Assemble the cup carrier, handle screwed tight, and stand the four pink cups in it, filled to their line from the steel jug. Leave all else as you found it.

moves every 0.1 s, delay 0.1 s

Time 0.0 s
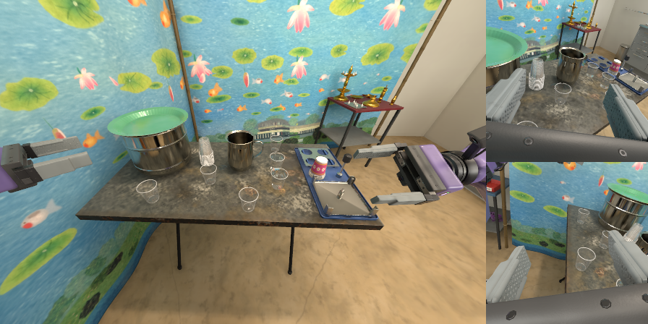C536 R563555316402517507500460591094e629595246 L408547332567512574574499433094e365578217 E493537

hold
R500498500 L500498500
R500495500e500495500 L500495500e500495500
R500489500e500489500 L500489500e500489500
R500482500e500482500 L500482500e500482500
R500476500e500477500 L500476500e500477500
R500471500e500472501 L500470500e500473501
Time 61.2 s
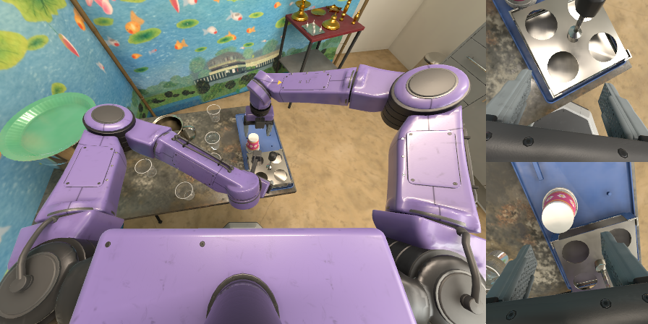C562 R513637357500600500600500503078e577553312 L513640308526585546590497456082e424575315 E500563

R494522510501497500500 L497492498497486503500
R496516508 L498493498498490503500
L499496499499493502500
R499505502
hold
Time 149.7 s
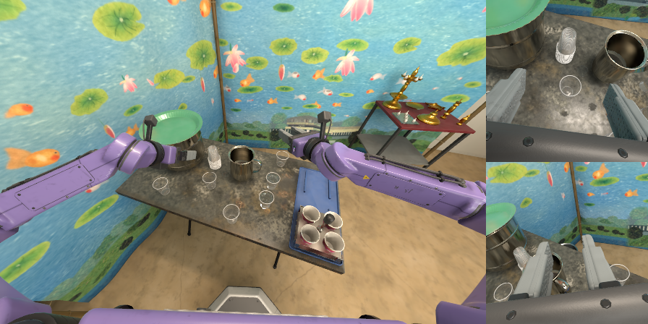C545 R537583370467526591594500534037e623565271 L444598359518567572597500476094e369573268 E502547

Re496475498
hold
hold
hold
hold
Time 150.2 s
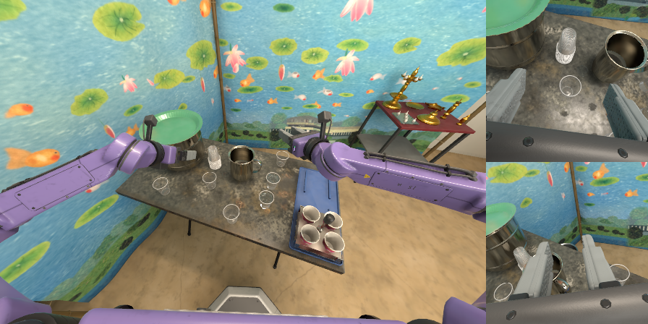C545 R537583370467526591594500534037e622556271 L444598359518567572597500476094e369573268 E502547

R493513500496507500500
R486527500493514500500e478487529
R479538499490519500500
R477542499489521500500
R477542498488521500500
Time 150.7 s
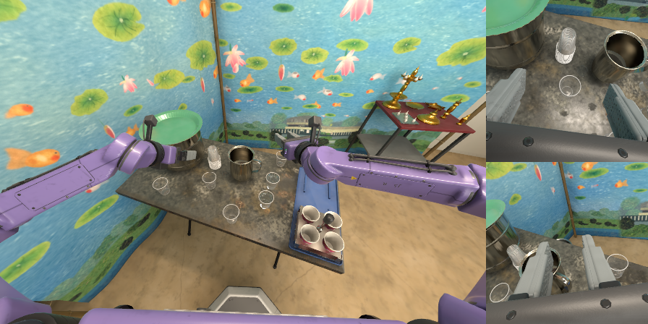C545 R533590370477532592597502523037e616553278 L444598359518567572597500476094e369573268 E502547

R478542498488521500500
R479542497488521500500
R479541497488522500500
R478541497488522500500
R477541496488521500500
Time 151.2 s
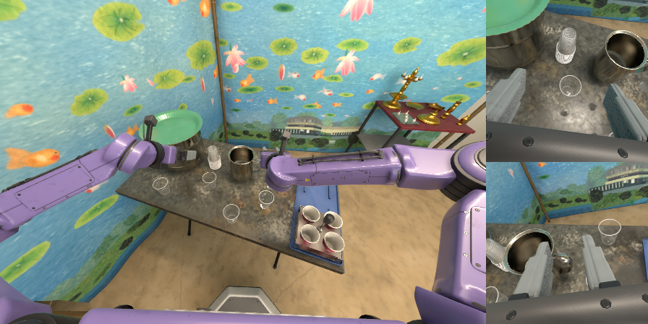C545 R524607369505547588600504493037e595550296 L444598359518567572597500476094e369573268 E502547

R479538496489519500500
R481534495490517500500
R485526496493514500500
R489520497495510500500
R494512498497506500500
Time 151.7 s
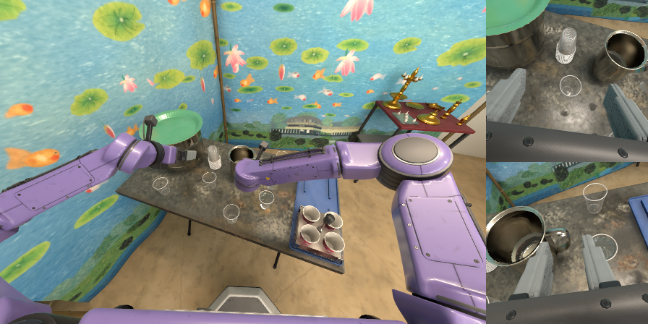C545 R516622368527559576594501466037e574555305 L444598359518567572597500476094e369573268 E502547

hold
hold
hold
R500499500
hold
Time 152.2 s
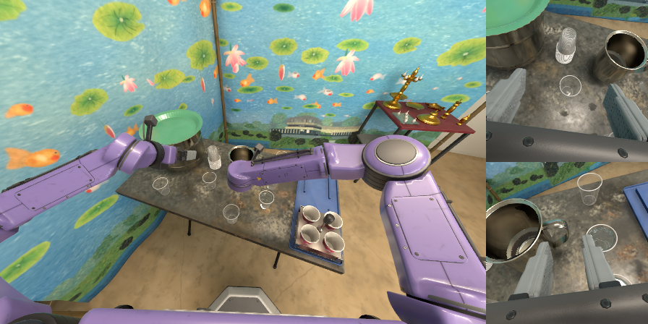C545 R514625367531561573592500461037e570556307 L444598359518567572597500476094e369573268 E502547

hold
R500498500
hold
hold
hold
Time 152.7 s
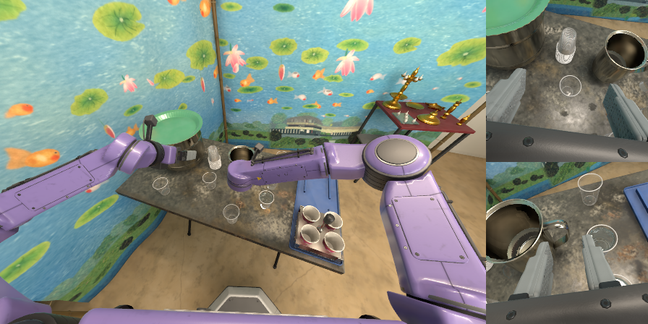C545 R514625367531561573592500461037e570556306 L444598359518567572597500476094e369573268 E502547

hold
R503512507504500499500
R506523514508500497500
R508533520511499496500
R508535522512499495500
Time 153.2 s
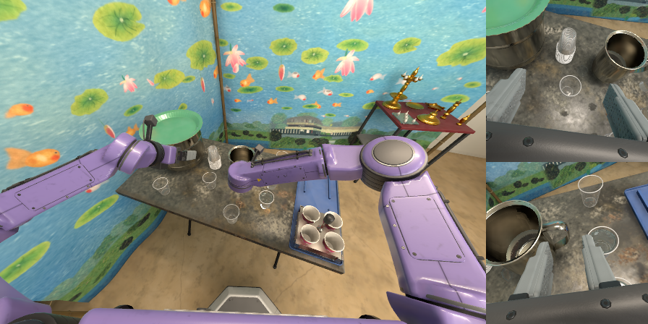C545 R515628369532558575592500460037e570558307 L444598359518567572597500476094e369573268 E502547

R509536521512499495500
R509535521512499495500
R509531521512499495500
R509526522511499495500
R508520522510499496500
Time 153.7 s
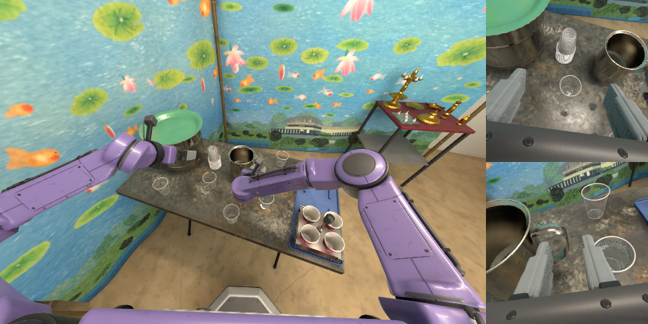C545 R519642378535543583592500461037e563569309 L444598359518567572597500476094e369573268 E502547

R509514522509499497500
R508510521508499497500
R509507520506500498500
R508506518505500498500
R507505517504500498500
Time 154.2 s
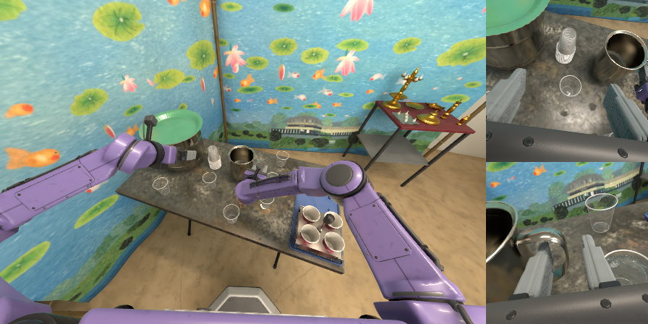C545 R522648387536530588593500462037e559577309 L444598359518567572597500476094e369573268 E502547

R505504512
hold
R501500502501500500500
hold
hold
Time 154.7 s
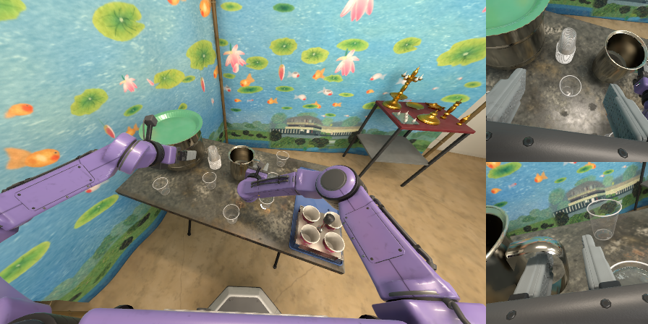C545 R524650392537526589593500462037e558580309 L444598359518567572597500476094e369573267 E502547

R500500500500500500463
hold
hold
hold
hold
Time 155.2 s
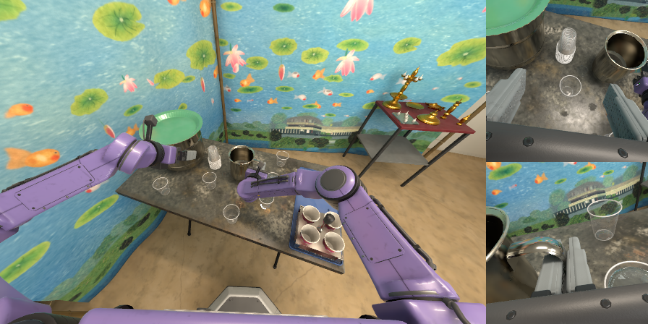C545 R524649392537526589592501462008e558581309 L444598359518567572597500476094e369573268 E502547

hold
hold
hold
R501501499
hold
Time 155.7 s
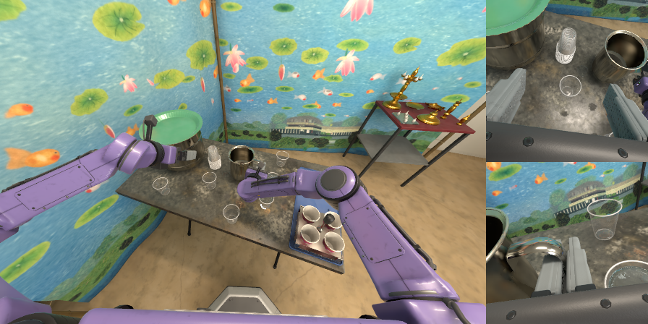C545 R524650392537526589592502462008e558581309 L444598359518567572597500476094e369573268 E502547

hold
R501493499
R501483499
R500466500
R500452499
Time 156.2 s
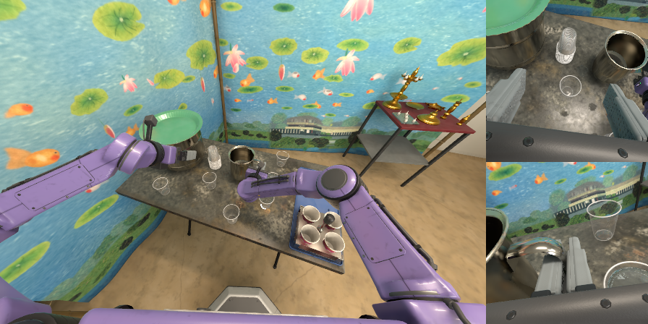C545 R525648392537526589592500462008e558579309 L444598359518567572597500476094e369573267 E502547

R500441500
R499436498
R499435499
R499435499
R500437498502498503500
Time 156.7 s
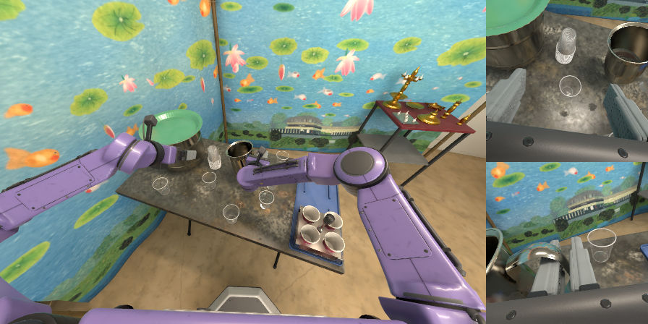C545 R525627391537526589593497462013e563564308 L444598359518567572597500476094e369573267 E502547

R502438496501496503500
R504440492501492503500
R507441488501489503500
R509447483501485503500
R510454480501482503500
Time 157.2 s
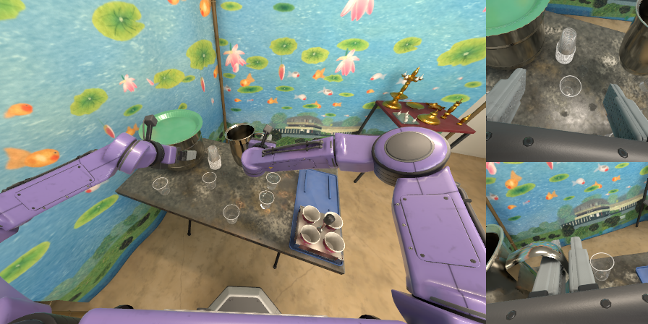C545 R526603390531526592595497469012e574549303 L444598359518567572597500476094e369573267 E502547

R511464478501480503500
R511472477501479503500
R511479477501479503500
R511483476500478502500
R511485476500478502500
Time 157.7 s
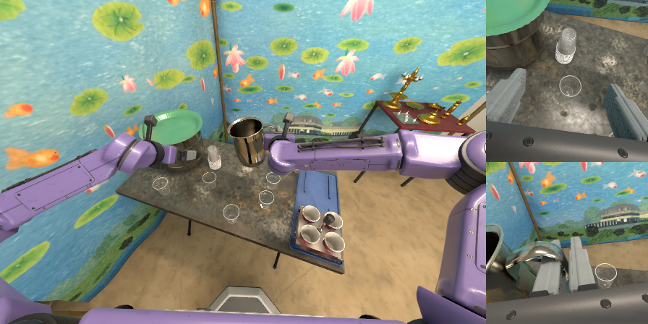C545 R530589381504526596600498496011e596543292 L444598359518567572597500476094e369573267 E502547

R511486476500479502500
R511487477500480503500
R510488479500483503500
R508491483499486503500
R505493487499490503500
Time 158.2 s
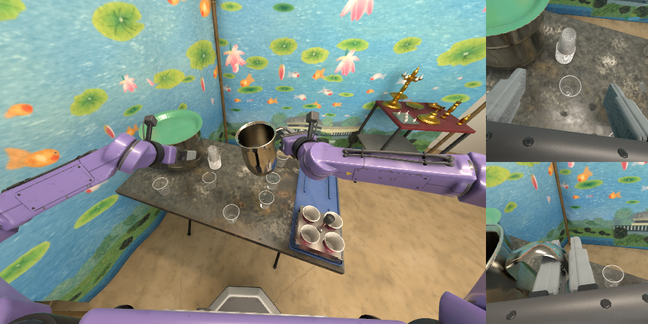C545 R534584372476526594597498525011e615548276 L444598359518567572597500476094e369573267 E502547

R502495492499494503500
hold
R500497498499499502500
hold
hold
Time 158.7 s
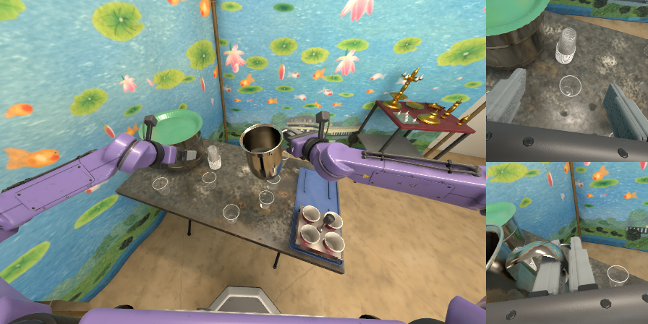C545 R536582369467525591594498534011e620551271 L444598359518567572597500476094e369573267 E502547

hold
B498500496
B491500485
B480501469
R502497495 L502498497 B470501453
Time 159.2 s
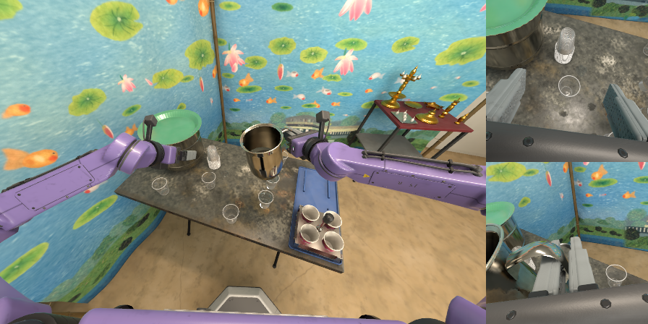C546 R536583369467526591594498534011e620550270 L444598359518567572597500476094e369573266 E502547

B462502440
R503496493 B456503432
L501499498 B453503426
R500498498499500503500 B453503427
B456503430
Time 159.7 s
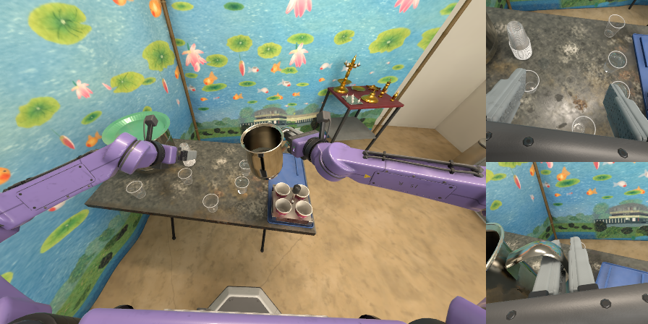C545 R536582369467526591594498534011e620551270 L444598359518567572597500476094e369573268 E502547

R499498499498501504500 B461502437
B468502450
R498499501 L499500500 B477501465
R496499502 B488501481
R496499502498500502500 L497501501
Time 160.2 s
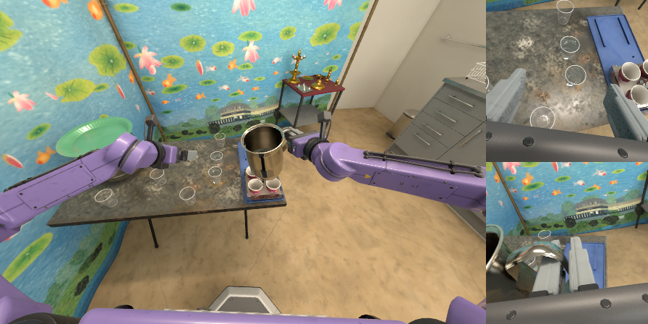C545 R536582369467526591594499534012e620551271 L444597360518567572597500476094e369573269 E502547

R496500503 L496502502
hold
R500498499499500503500
hold
hold
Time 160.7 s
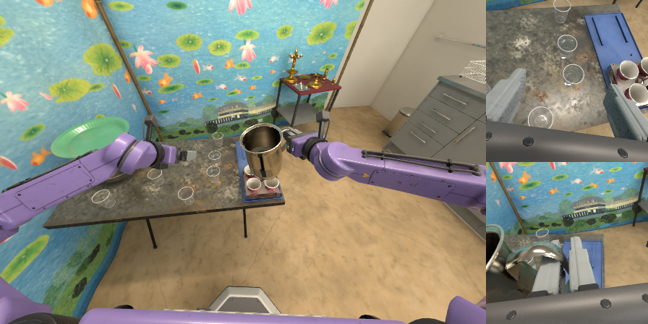C545 R536583369468527591594499534012e620550270 L444598359518567572597500476094e369573267 E502547

hold
hold
hold
hold
R501499497499501502500 L503501498 B500500500
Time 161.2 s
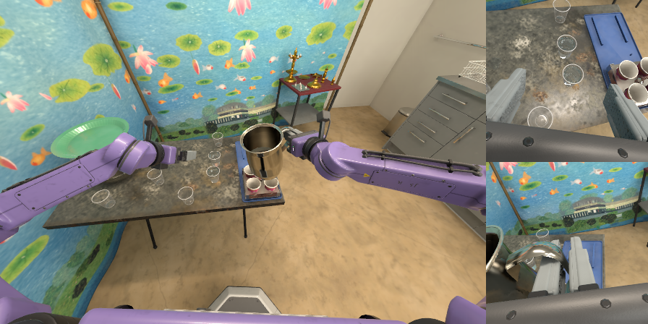C545 R536583369467526591594500534012e620551270 L444598359518567572597500476094e369573267 E502547

R505506494497504498500 L514514497503502499500
R510513490495508493500 L528530496506504498500
R515519486493511489500 L538542494508506497500
R516522484493512488500 L543545493509506497500
R517523484493513488500 L542544492509506497500
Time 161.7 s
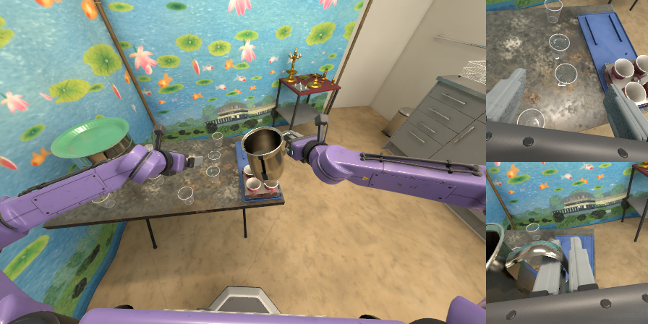C545 R538586367476531592596493527011e619548271 L450606359521563575596500473094e370576269 E502547

R517523484493513488500 L542542492509506497500
R517522484493513487500 L540541493508506497500
R517522483493513487500 L538540494508506497500e516529518
R517522483493513487500 L537539493508505497500e517532516
R517521482493513487500 L536538493507505497500e518533514
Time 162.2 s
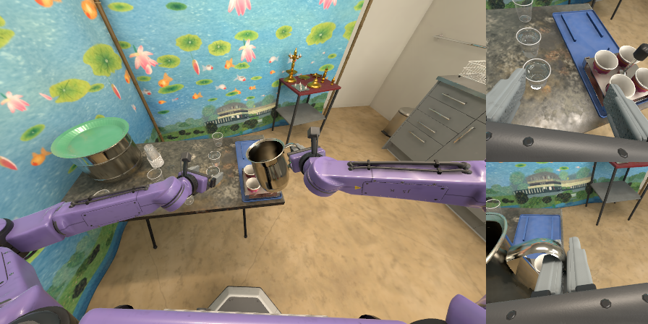C545 R546596361500542591596475511008e614542274 L467623356530553579594500465094e375585277 E502547

R517521482493513487500 L533535494507505497500
R517521482493513488500 L530531495506504498500
R516521483494513488500 L523524495505503498500
R516520483494513488500 L517518496504503499500
R515518483494512488500 L510510497
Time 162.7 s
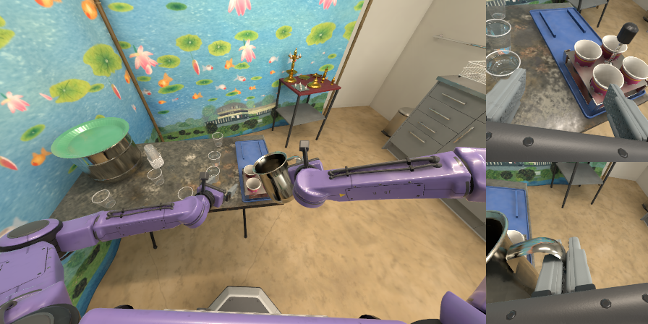C545 R553606354526547584590456497008e604535280 L481638354537544582591500459094e382597283 E502547

R514516484495511490500
R511513487496509492500
R508509490497506495500
R504504494498504498500
hold
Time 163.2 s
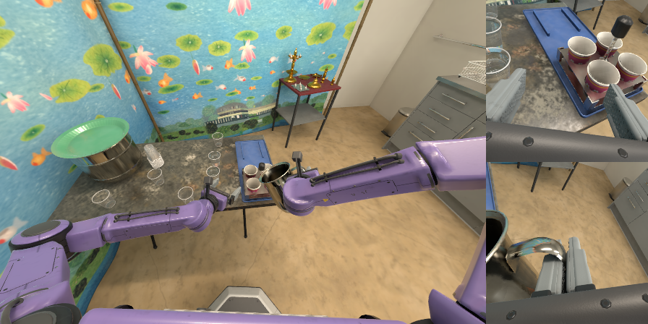C545 R558612349544546577581442488008e593532286 L483641354538542582590500457094e384600283 E502547

hold
R499499498500500501500
hold
hold
R499498499
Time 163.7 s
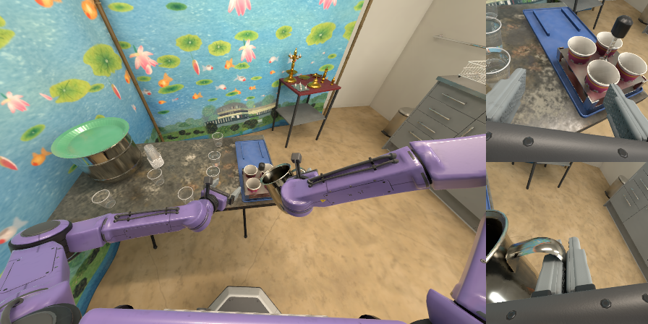C545 R559613348547546575579440487008e592532287 L483641354539542582590500457094e384600283 E502547

R499498499500500501500
hold
L499499499
hold
hold
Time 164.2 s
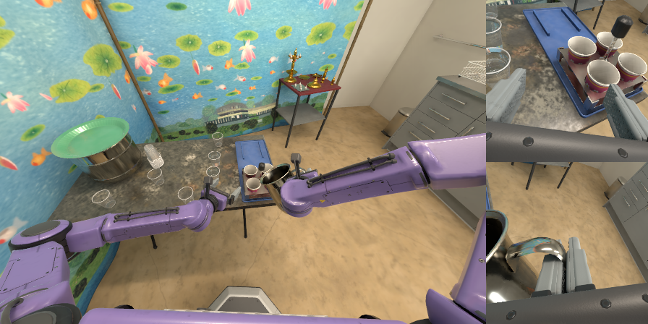C545 R559613348547545576579440487008e591532287 L483641354538542582590500457094e384600283 E502547

hold
R492508506497500497500
R484517513494500492500
R478524518492500490500 L500500499
R477523519492500490500
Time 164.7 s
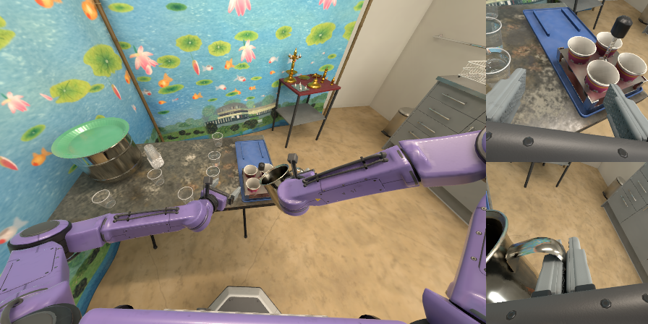C545 R557616350549545574576436488008e587533291 L483640354538542582590500457094e383599283 E502547

R481519514493500493500
R486512509494500495500
R489501506494500494500
R490492506492500492500
R490488505493500492500
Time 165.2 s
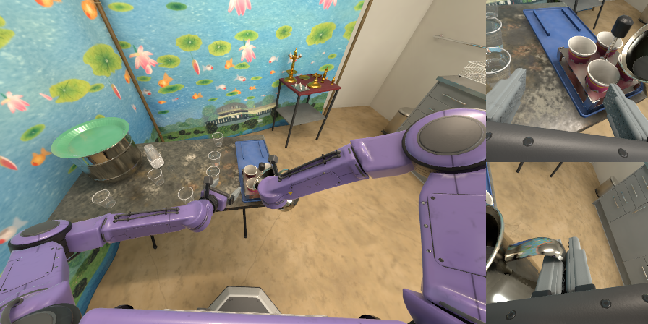C545 R550624356556546570567426495008e574538298 L483641353538542582590500457094e384599283 E502547

R492488504494500494500
R495491502497500497500
R497493501498500498500 L500499499
R498495501498500498500
hold
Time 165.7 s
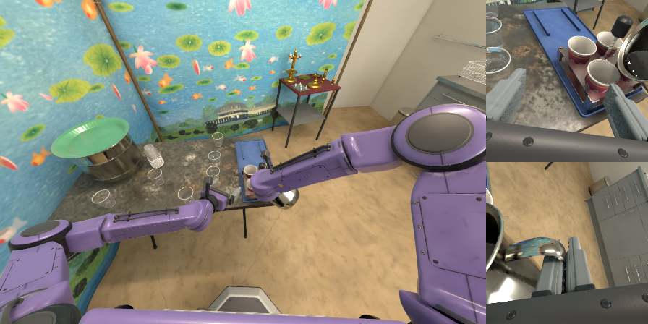C545 R548620359560545566560420500008e570537299 L483641353538542582590500457094e384599283 E502547

R498496500498500499500
hold
R498497499499500499500
R498497499499500499500
hold
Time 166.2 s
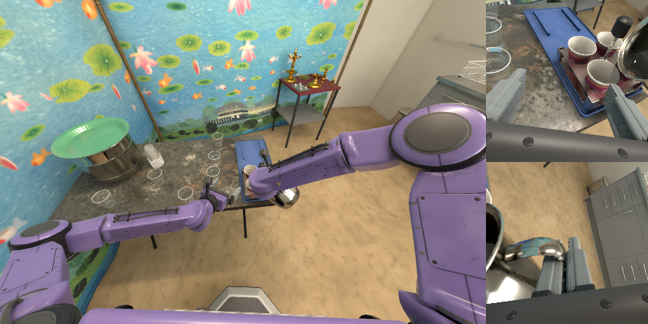C545 R547620359561545565558419502008e569536298 L483640353539542582590500457094e384599283 E502547

R499497500499500500500
R499497500499500500500
R499497499
R499497499499500500500
R498497499499500500500
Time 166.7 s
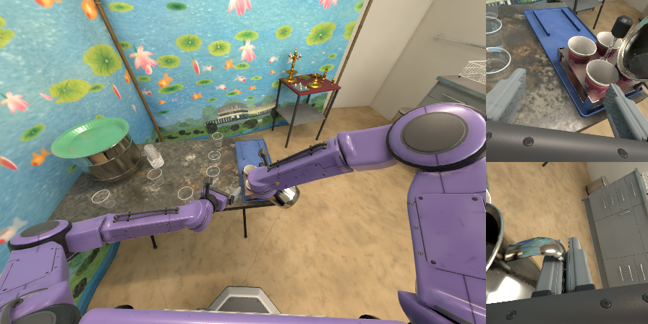C545 R547619359562545565557418502008e568536299 L483640353538542582590500457094e384599283 E502547

hold
R499497499499500500500
R502500497501500502500
R505504495503500505500
R507507493505500507500
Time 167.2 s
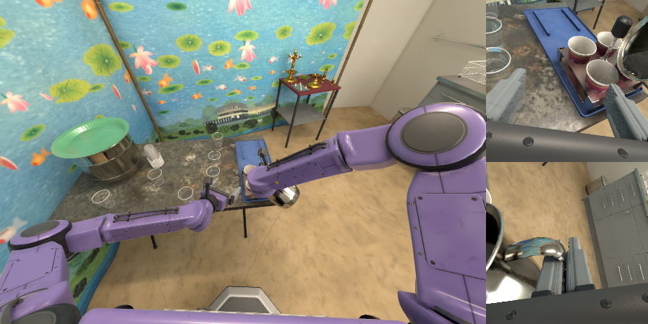C545 R547619359562545565557418503008e568536299 L483640353539542582590500457094e384599283 E502547

R507508493505500508500
R505505494
R502502496502500503500
hold
R499498499500500501500
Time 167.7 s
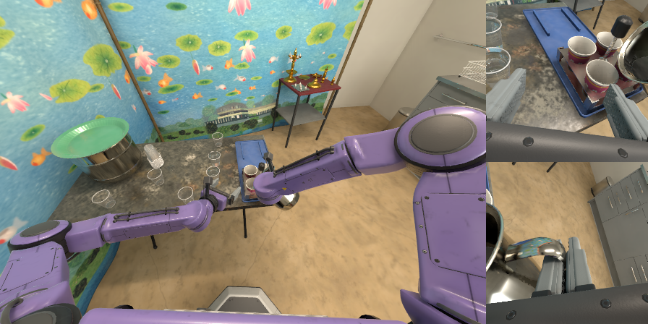C545 R549622358558545568563423498008e572538299 L483640353538542582590500457094e384599283 E502547

R499498499
hold
R499498499500500501500
hold
hold
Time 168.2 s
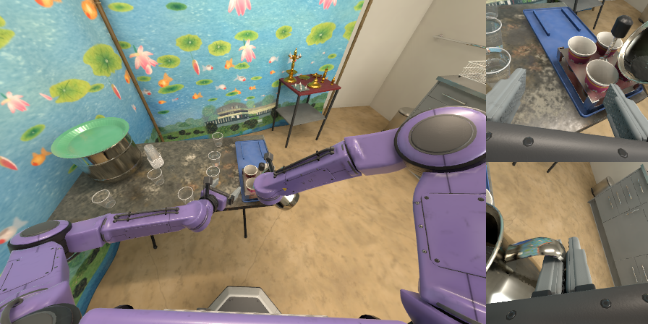C545 R549623358558545568564423498008e572538299 L483640353538542582590500457094e384599283 E502547

hold
hold
hold
hold
hold
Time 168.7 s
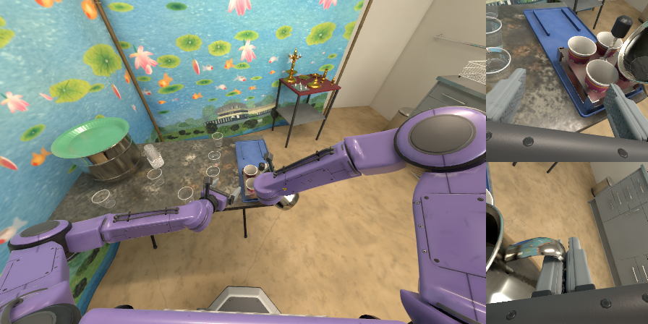C545 R549623358558545568564423497008e572538299 L483640353538542582590500457094e384599283 E502547

hold
hold
hold
hold
hold
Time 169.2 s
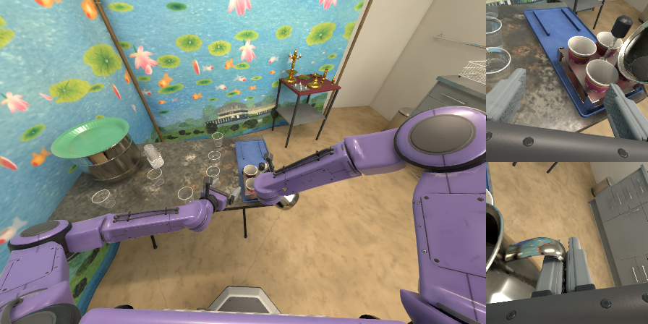C545 R549623358558545568564423497008e572538299 L483640353539542582590500457094e384599283 E502547

hold
hold
hold
R500497498 L499499500
R500493498500503501500 L494499502
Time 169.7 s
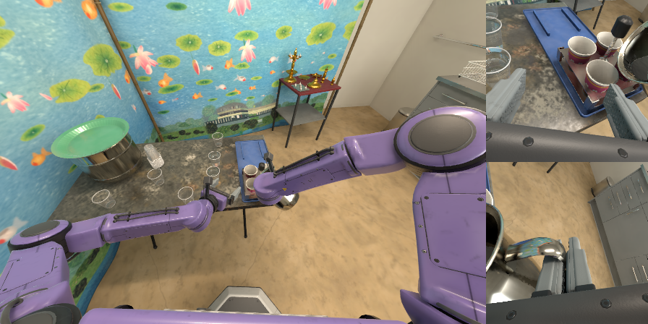C545 R549623358558545568564423497008e572538299 L483640353538542582590500457094e384599283 E502547

R500489497501506500500 L489499504
R499488496502508500500 L484499506
R498489494502509500500 L482500507
R497493490502510500500 L481500508
R496497487502511500500 L483500508
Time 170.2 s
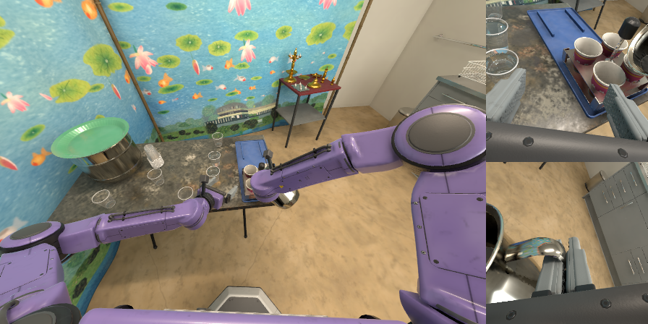C545 R549620357563544564563423491008e570537299 L479640355539542582590500457094e382598281 E502547

R495500484502511500500 L488499505
R494502483502512500500
R493502483502512500500
R493503483502512500500
R493503483502511500500
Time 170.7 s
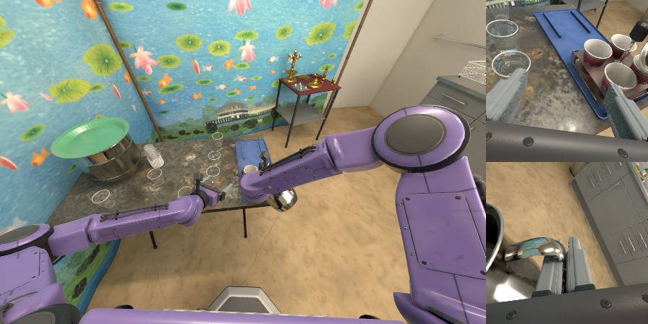C545 R547620351573541554559422479008e562538300 L475641358539542582590500457094e379596279 E502547

R493503482502511500500
R494503482502511500500
R494502483503511500500
R495501488502508500500
R497500493
